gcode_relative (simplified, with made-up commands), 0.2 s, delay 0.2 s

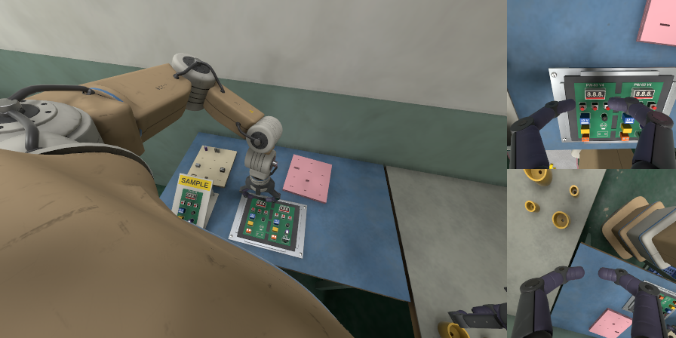R 318 -293 200, 0 0 -100, -74 67 0, 18, tips 0 -18 130, 0 17 131. L 306 214 50, 0 -2 -100, 47 -88 2, 44, tips 0 31 129, 0 -30 131. Base. Head 40 55. Camera 72 45 657, 44 37 -82, 64 -77 0

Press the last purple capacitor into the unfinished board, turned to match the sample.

T1 G91 G1 X0.0 Y0.9 Z0.3 A0.0 B0.0 C0.0 S18.0
T2 G91 G1 X8.7 Y59.3 Z-0.3 A0.1 B0.0 C14.4 S43.3
